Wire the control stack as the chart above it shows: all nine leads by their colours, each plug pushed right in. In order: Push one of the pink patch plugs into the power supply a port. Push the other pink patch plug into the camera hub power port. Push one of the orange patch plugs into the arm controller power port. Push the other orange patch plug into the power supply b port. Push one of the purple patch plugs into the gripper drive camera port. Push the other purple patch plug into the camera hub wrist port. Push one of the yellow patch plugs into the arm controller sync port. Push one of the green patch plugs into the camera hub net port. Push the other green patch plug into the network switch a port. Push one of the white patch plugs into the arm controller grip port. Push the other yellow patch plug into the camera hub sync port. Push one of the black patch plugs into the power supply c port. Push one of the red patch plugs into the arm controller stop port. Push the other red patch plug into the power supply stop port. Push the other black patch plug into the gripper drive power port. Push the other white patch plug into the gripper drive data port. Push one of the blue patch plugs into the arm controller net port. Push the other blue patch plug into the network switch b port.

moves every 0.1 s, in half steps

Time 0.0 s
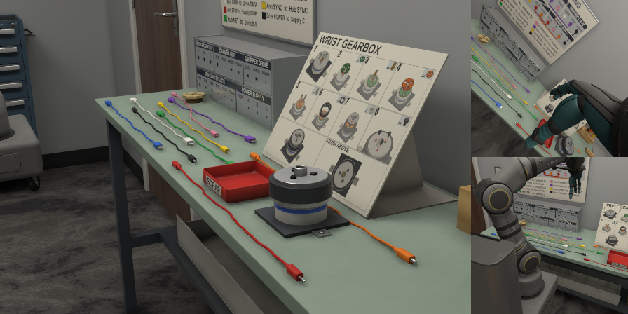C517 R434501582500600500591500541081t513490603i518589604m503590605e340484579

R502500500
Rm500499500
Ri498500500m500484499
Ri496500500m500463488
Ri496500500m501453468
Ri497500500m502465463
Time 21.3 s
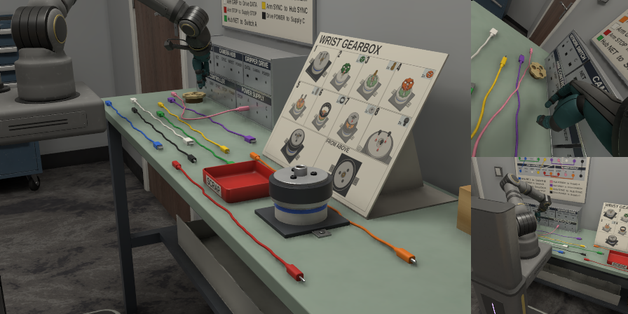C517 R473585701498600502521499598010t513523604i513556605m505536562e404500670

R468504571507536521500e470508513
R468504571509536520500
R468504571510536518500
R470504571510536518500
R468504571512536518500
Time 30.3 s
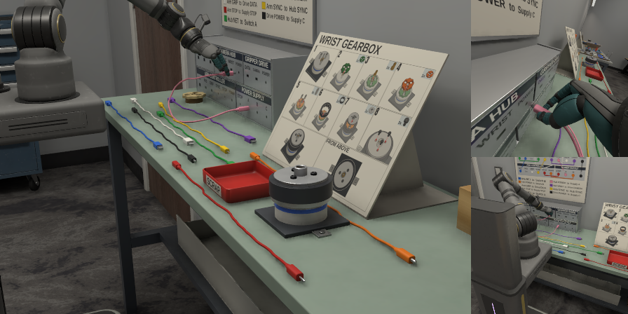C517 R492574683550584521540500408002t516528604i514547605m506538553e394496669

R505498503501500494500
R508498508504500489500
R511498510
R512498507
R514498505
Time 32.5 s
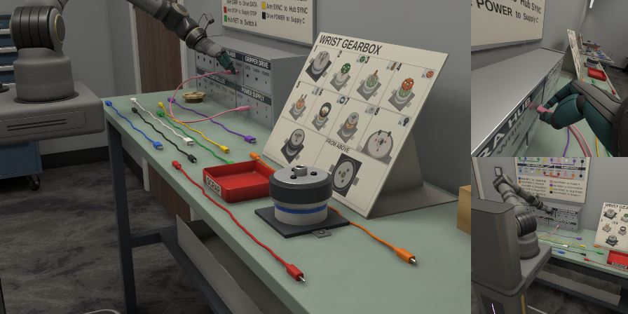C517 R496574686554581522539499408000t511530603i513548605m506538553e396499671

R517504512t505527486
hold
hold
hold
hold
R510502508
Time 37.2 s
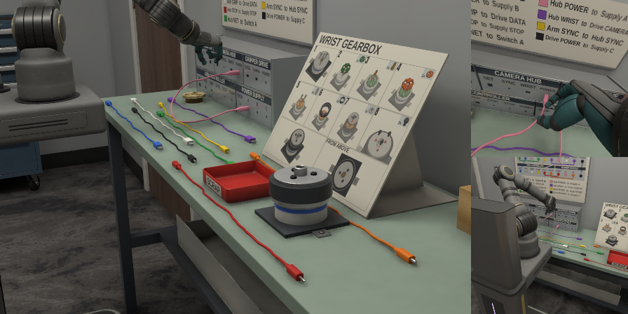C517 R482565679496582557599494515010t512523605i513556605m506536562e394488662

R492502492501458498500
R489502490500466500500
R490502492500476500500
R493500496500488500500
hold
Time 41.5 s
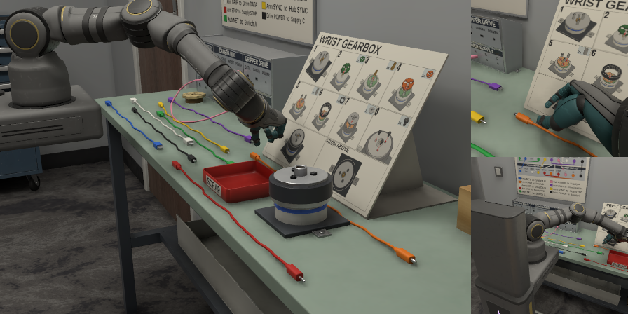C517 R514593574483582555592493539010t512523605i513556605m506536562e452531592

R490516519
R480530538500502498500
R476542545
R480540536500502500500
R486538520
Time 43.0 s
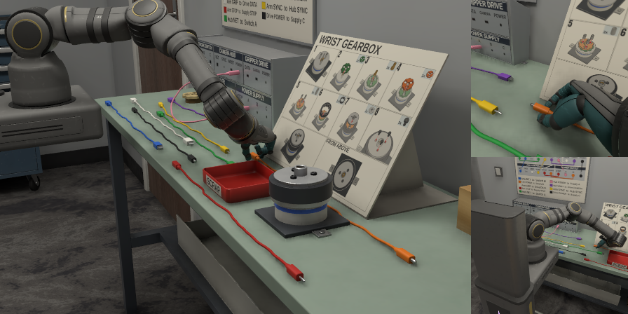C517 R509604581482582554592496538008t514526604i513556605m506536562e453532599

Rt499503500
Rt499504500i501494500
Rt499505500i501494500
hold
Rt499505498i501494498
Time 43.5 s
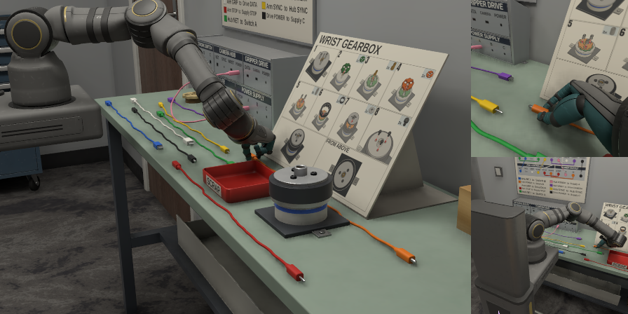C517 R508604581482582554593496538002t514528605i513550606m506536562e453532599

Rt499513495i502486494m500500498
Rt501522490i504478489m500500497
R500496502t501524489i504478489
R500488502t501525489i504478489m500500497
R500472502t501521491i504481491m500500497
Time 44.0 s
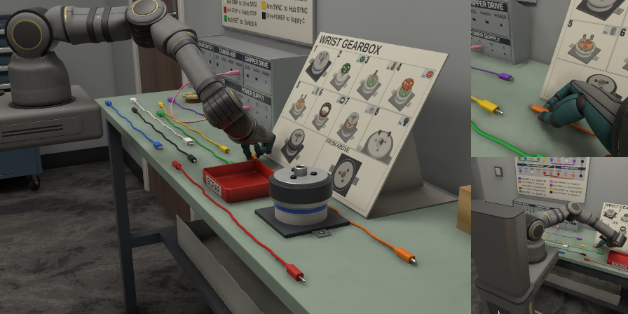C517 R508603581482582554593496538000t514530604i514548605m506536559e453531600

R500458500t500514495i502487495
R500458500t500511496i502490496m500500497e499482513
hold
Rm500500497
hold
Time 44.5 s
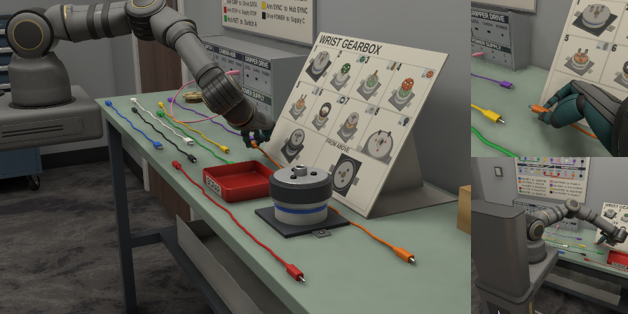C517 R508597581482582554593496538000t514530604i514549605m506536554e453528602

hold
R492476529500514500500m500501499
R481454558500526502500
R472438581500536502500
R469440584500536502500t502513496i502486495
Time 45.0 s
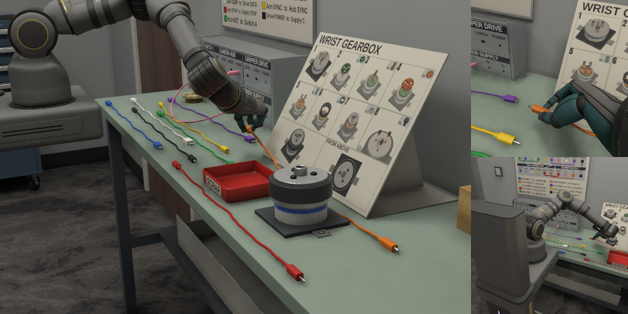C517 R505589591491582557598496522001t514530604i514549605m506537553e451518613

R469444586500538502500t502516495i502484494e443418606
R470450588500536502500t502518493i502482492e430424601
R469458592500536502500t502520492i503480491e416428596
R467466594500536502500t502522490i501477489e403432585
R468470596500538502500t506522490i497477488e391436578
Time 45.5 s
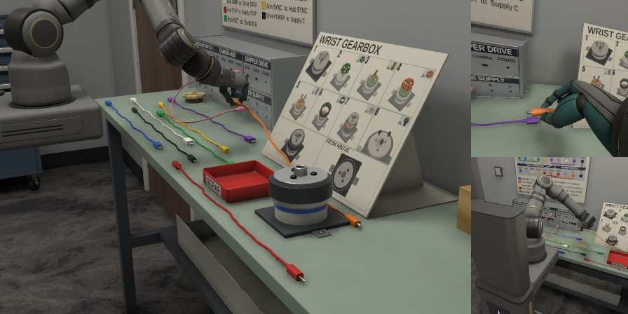C517 R498579612508582557600497492000t509531604i516548606m506537553e434500636

R468474598500538502500t509522490i500477488e382442565
R471476602500536502500t510522490e377450554
R478478604500536502500i504477489e376458540
R491478609500536500500e386470529
R502478613500536500500t501523490e400480520
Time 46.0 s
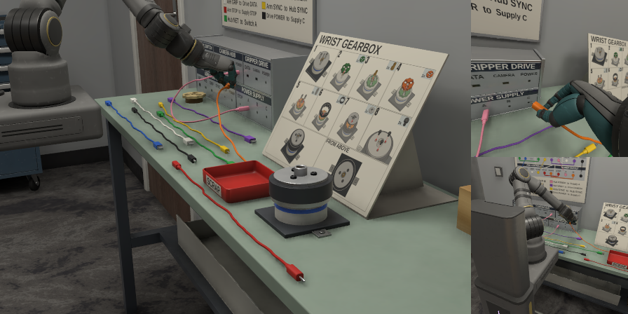C517 R494573636523582553593498463000t519531604i514548605m506537553e407489648

R500476613500536500500e412484511
R489476608500538502500e420486501
R468476600500538502500
R453478594500538500500t498521490
R439482587500538500500
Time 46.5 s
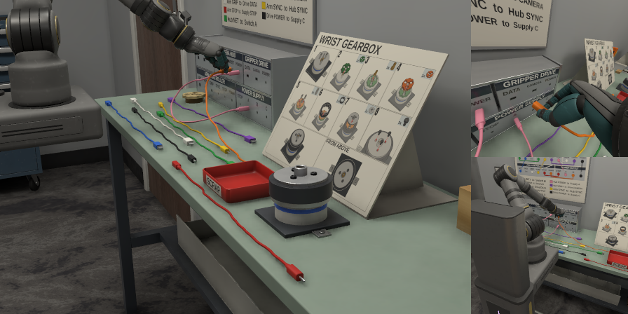C517 R489568660537581544578499437000t519531604i514549606m506537553e388486648

R434490586500538500500
R447498589500538502500
R466504597499538502500
R479510602500538502500t497521491i504476488
R485516600500536500500
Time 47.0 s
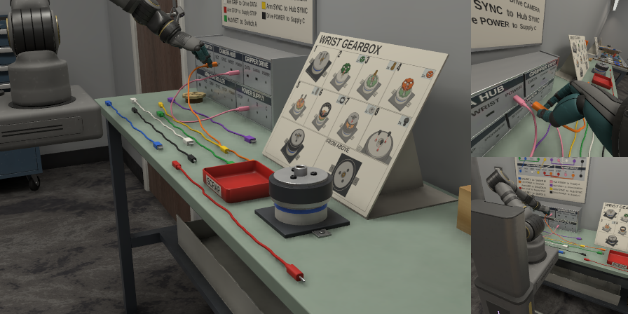C517 R479568681549582531555499416000t518531604i514549606m506537553e380491653

R487526592500532500500
R492540578500528502500
R498554552500520502500
R505564528
R509566510500504500500t501519492i503479490m500501500
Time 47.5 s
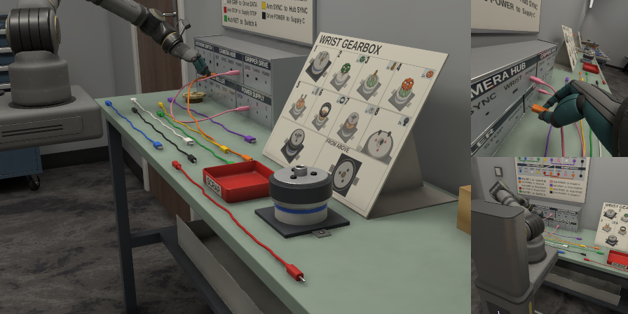C517 R478579695553582522540499408000t514531604i514549606m506537553e386506663

R509566502t501512496i502485494
R510566500t501509497i501488496
R512564497
R516558500
R519546502t500512496
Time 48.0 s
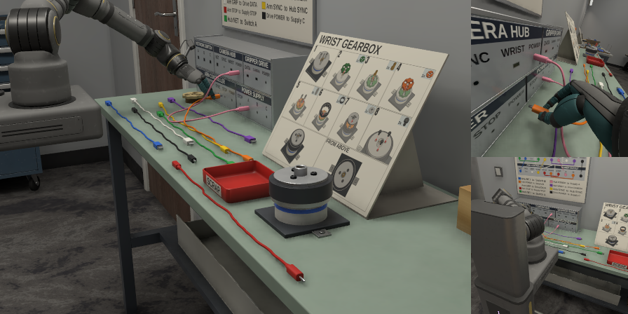C517 R481594695553582522539499408002t513529604i513549606m506538553e389516667

R522528505
R524512507
R520502506
R515500505
hold
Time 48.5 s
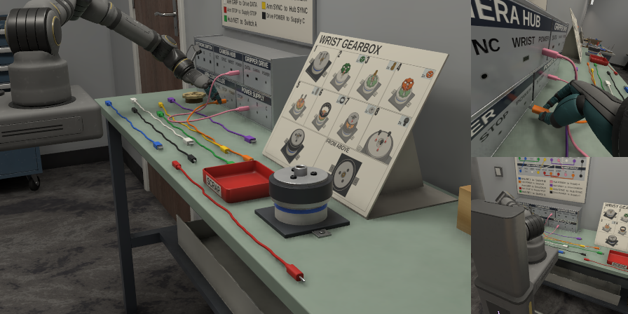C517 R485597697553582522539499408002t513530604i513549606m506538553e394521668

hold
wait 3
R502498500502512500500
R502496501503522497500
R500498502503520497500
hold
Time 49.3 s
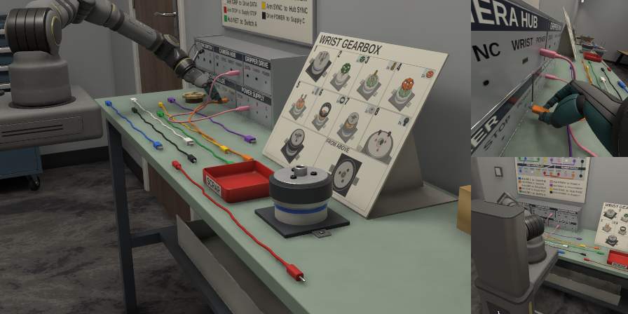C517 R485596697556581518530500405002t513530604i513549606m506538553e396523668

hold
R501498498
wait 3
R506500501501500498500
R511500504503500495500
R514500505503500495500
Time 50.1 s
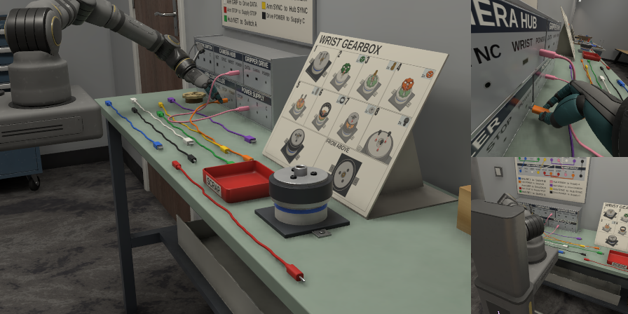C517 R486596698557580518530500404002t512530604i513549606m506538553e396524668

R513498503
R511498504
R511500504
R509500504t503514495i503485494
Rt503516495i503482493
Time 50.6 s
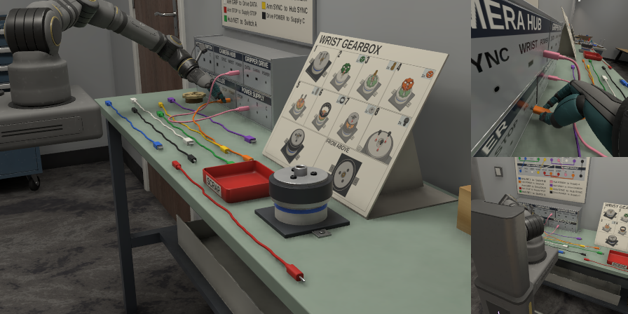C517 R488596699558579518529501404001t511530604i513549606m506538553e398526668

Rt504518493i504480491
Rt504520492i504478490
Rt505522490i505476488
Rt505527487i506472485
R510500506t506529485i507469482
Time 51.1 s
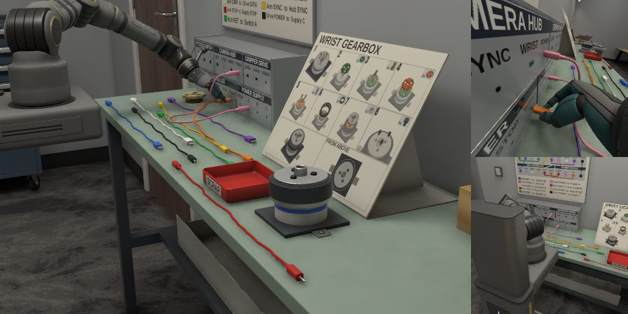C517 R488596699558579518529501404000t512531604i513549606m506538553e398526668

R514502509
R519502512t506529485
R521502511
R519502512
hold
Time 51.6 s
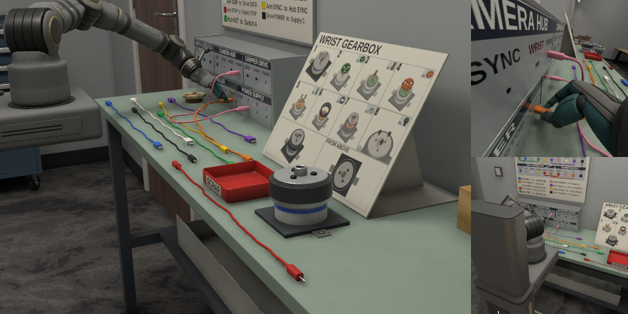C517 R490596700558579518529500404000t510532603i513550606m506538553e401528668

hold
hold
R502502500
R497502495
R494502493
hold
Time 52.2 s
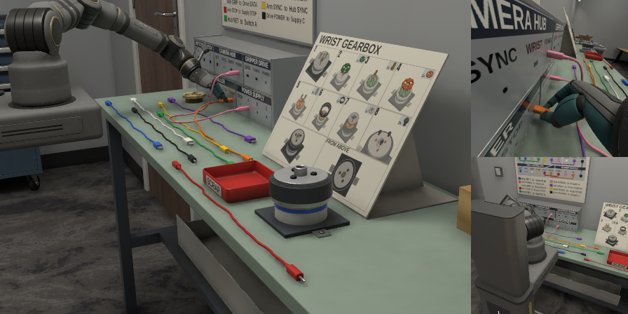C517 R489596699558579519529501404000t512532604i513549606m506538553e399526668

Rt506522490i506474487
Rt505523489i505473486
Rt505526487i506471484
Rt506529485i507468482
hold
Rt504522490i504475488
R502498500t501508497i501491497
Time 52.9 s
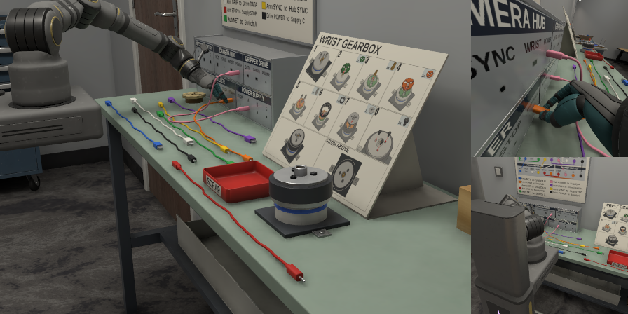C517 R489597699558579519530501405000t513531604i514549606m506538553e399526668

R504498499t500499500i500501500
Rt500499500i500501500
Rt500499500i500502500
R500498500t501498500i500502500
R498494499t501495500i500505499m500500501
R486478495t501494500m500501503
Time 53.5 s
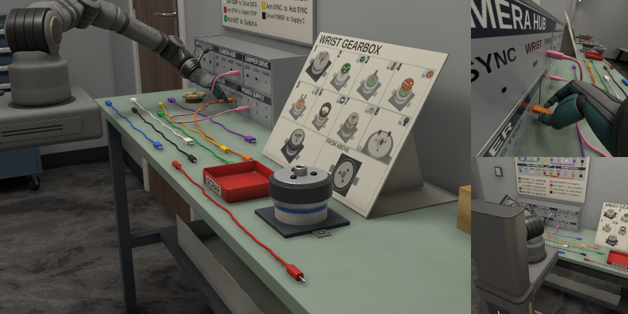C517 R489596699558579519530501404006t513527604i514553606m506538553e399526668

R475458490t500496500i499503499m500499505
R464434486i499501500m499500505e461436491
R459416485m499500504
R457406486m500500502
R462404478498498500500m500500502
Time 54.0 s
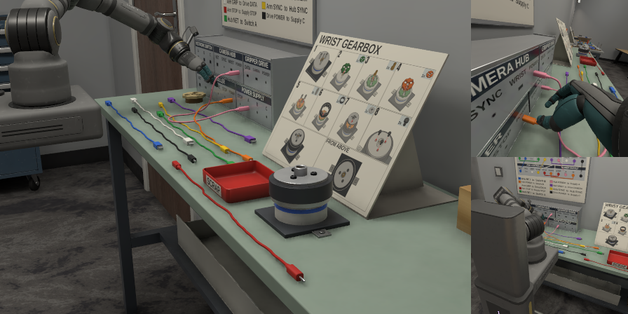C517 R481581697558579519530501405012t513523604i513556605m505538559e390512666

R475416457495490505500
R491436430495478512500
R509462409492470518500m500500501
R521484400491466521500
R529496396486464520500
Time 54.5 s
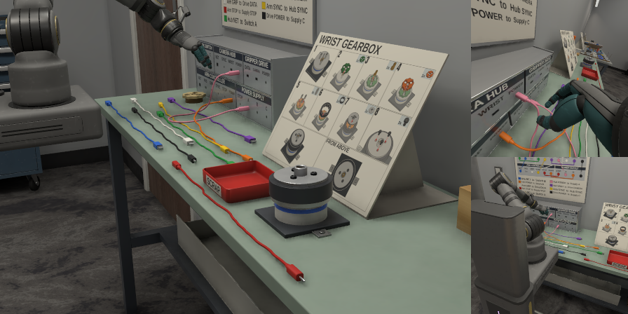C517 R479568682547585525546501411012t513523604i513556605m505538561e385493655

R529500396486462518500m500499501
R529498396486462518500
R531498398486462518500
R538498402483462516500m500500501
R547498406483462514500m500500501
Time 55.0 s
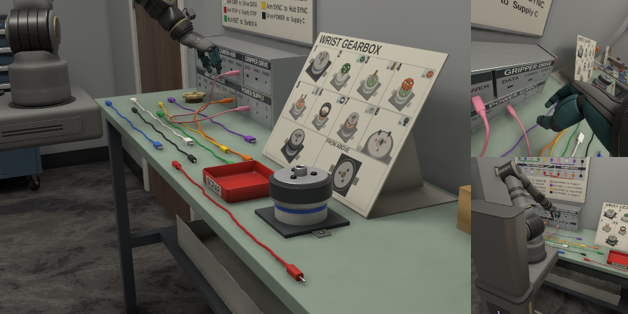C517 R485569658526593525571500429011t513523604i513556605m505537562e392481642

R552498409483462514500
R554496409480462513500
R550498408480462511500
R546498407480462509500
R541498406480462509500
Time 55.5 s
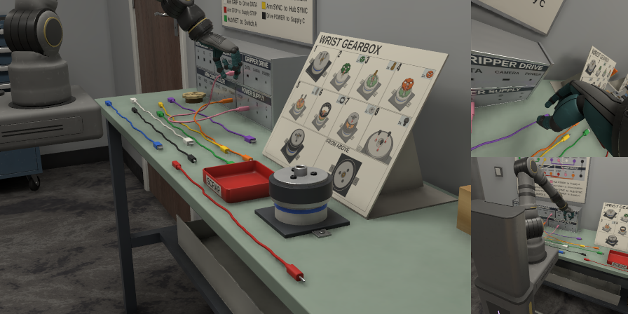C517 R496569637510598516589499454011t513523604i513556605m505537562e405476629

R539498404479462507500
R530498400479462505500
R520498396479462505500
R514498396476462504500
R512500394476462502500
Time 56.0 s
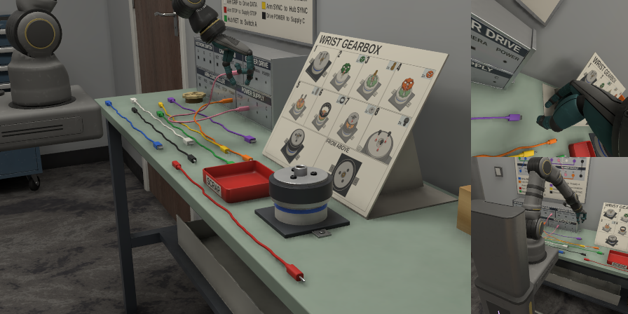C517 R502568614502600500599498483011t513523604i513556605m505537562e412475614

R503506394478462501500
R496512396477462499500
R494524407477462497500
R497538420477462497500
R503552436478462495500
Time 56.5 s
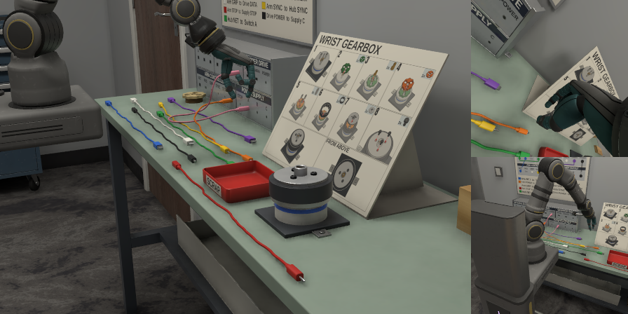C517 R502572592506598483599497515011t513523604i513556605m505537562e415475597

R507560445478462495500
R510568454480462493500
R509570459480464493500
R507560468484470492500
R505542476488480493500
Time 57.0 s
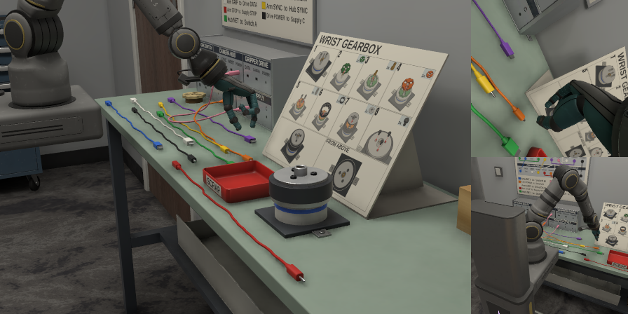C517 R504587580518594470590497543011t513523604i513556605m505537562e423483585

R501522487495490495500
R501510496498496499500
hold
R500500500
hold
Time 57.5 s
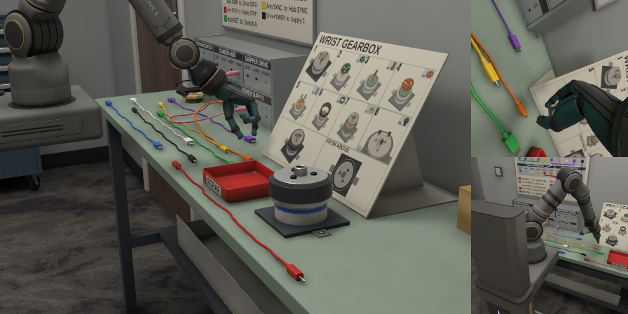C517 R504590579521593468588496547011t513523604i513556605m505537562e425485583

R500502502
R499524506500502500500
R499546513500504500500
R497558515500506500500
R498554511
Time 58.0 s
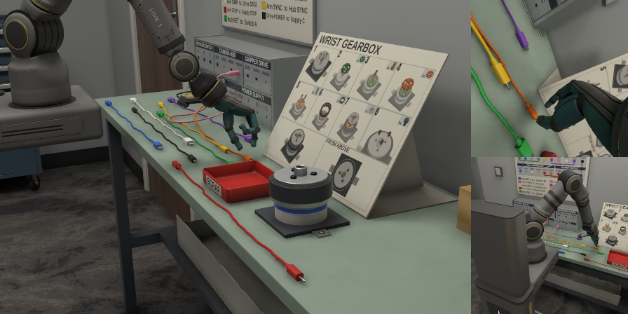C517 R504598581520593468589496545011t513523604i513556605m505537562e430488586

R499544506
R500534502
R500520500
hold
R500502500
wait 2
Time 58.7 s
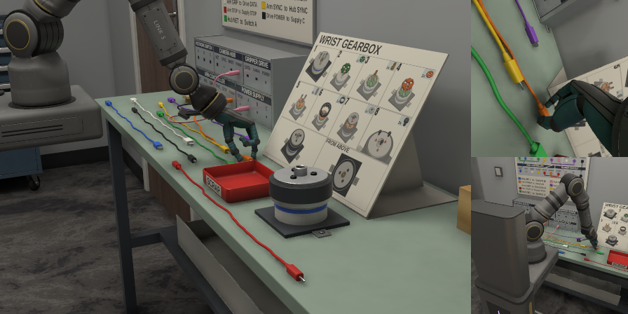C517 R504604581520593468589496545011t512523604i513556605m505537562e434492587

Rt500504500i500495500
hold
Ri501495500
Rt501504500i501494500
Rt501504500
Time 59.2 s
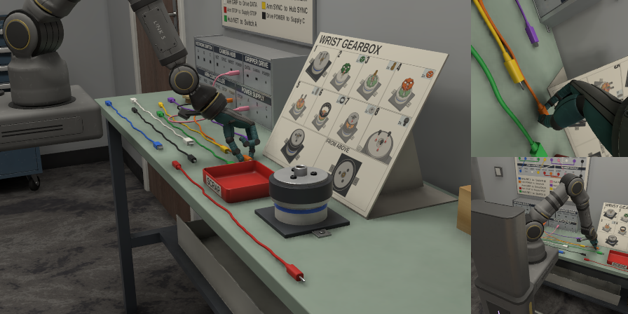C517 R504604581520593468589496545004t512526604i513550606m505537563e434492587

Rt501504500i500494500
Rt501503499i500494498
Rt502513496i502486494m500500498
Rt503521491i504479489m500500497
Rt504524490i505478489
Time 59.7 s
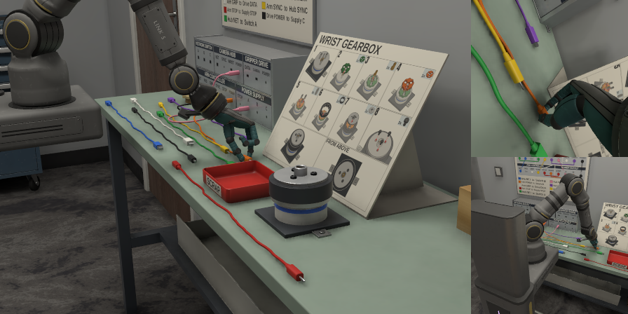C517 R504604581520593468589496545001t511528604i514546605m505537560e434492587

R502496500t504525490m500500497
R502486500t504522492i504480491
R502472500t503515495i503486495m500500497
R500458500t503511497i502490496
R500460500t502510497i501489496m500500497
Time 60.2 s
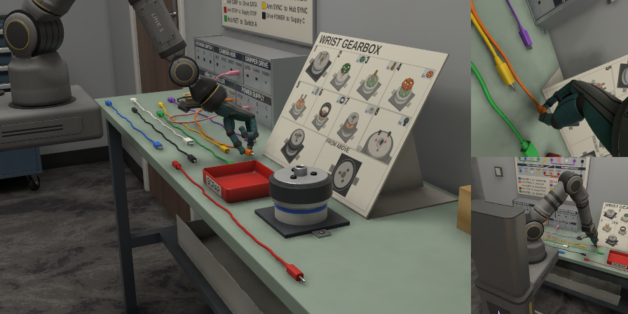C517 R504598581520593468589496545002t512528604i515547606m505537557e432489587

R500474500
Rm500500498
hold
Rt503511497m500501498
hold
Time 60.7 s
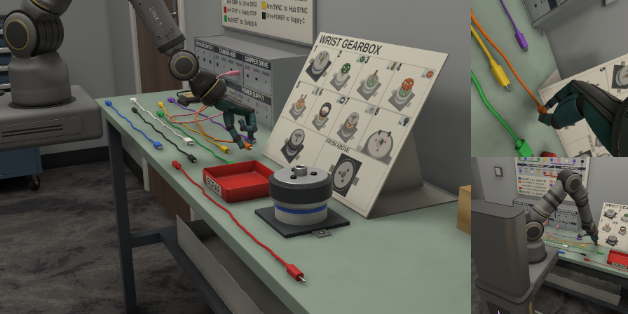C517 R504596581520593468589496545002t512528604i513547606m505538554e430487587

R502494518500492500500
R507484546500478502500
R511476571500464502500
R512472584500458502500
R508474586500456502500t502514495i503487494
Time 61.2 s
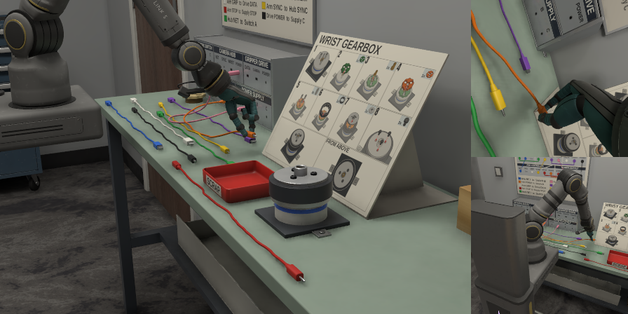C517 R506592594525593473578497563003t512528605i514547606m505538553e428486585

R500478584501456504500t502516494i503484493
R491484582501454504500t502519493i503482492
R483486582502456501500t503520492i502480491
R476490580502456500500t504522490i504478489
R466494580502456501500t504520492i504480491
